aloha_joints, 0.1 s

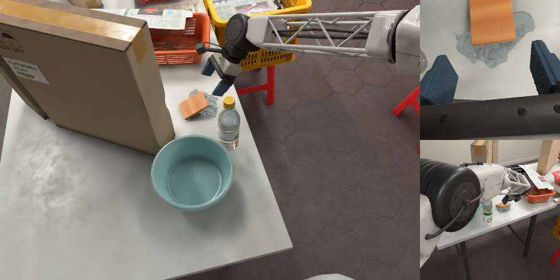R joints 16 44 23 50 40 55 92, 1190 -225 860, 36 45 -82, 78 -63 0, 87. Camera 831 368 1597, 30 -45 -84, -87 -49 -4
[0.273, 0.770, 0.403, 0.865, 0.700, 0.963, 1.607, 0.92]

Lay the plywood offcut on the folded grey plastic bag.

[0.255, 0.781, 0.379, 0.844, 0.686, 0.979, 1.648, 1.00]
